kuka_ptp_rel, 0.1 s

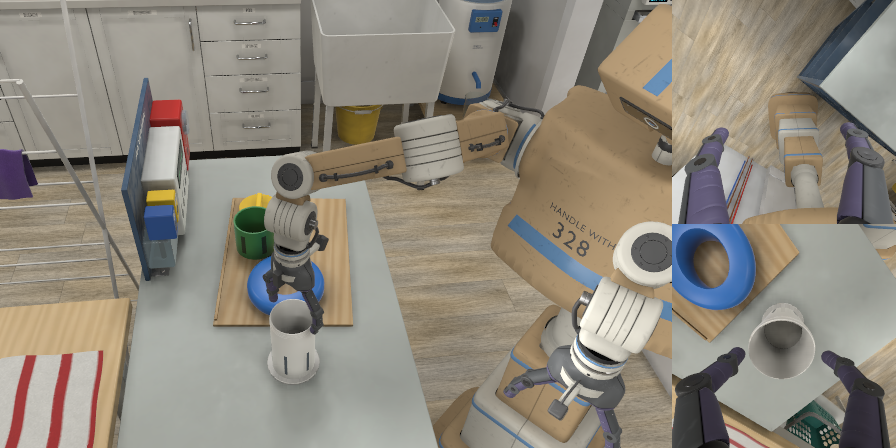R joints 115 -9 124 82 64 28 108, 448 -396 1047, 0 0 -100, 0 100 0, 90, tips 0 -54 146, 0 52 147. L joints 133 -3 -120 80 -66 48 -98, 402 77 1170, 0 0 -100, 0 -100 0, 126, tips 0 75 146, 0 -74 147. Torso joints 588. Base. Camera 933 108 1911, -56 -48 -68, -67 74 4

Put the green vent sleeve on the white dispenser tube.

R: PTP_REL {A1 0.44, A2 0.32, A3 -0.57, A4 0.50, A5 0.36, A6 0.17, A7 -0.75}
R: GRIP(93.5)
R: SET_thumb({thumb_x 0.0, thumb_y -5.0, thumb_z 0.1})
R: SET_index({index_x 0.0, index_y 5.3, index_z 0.0})
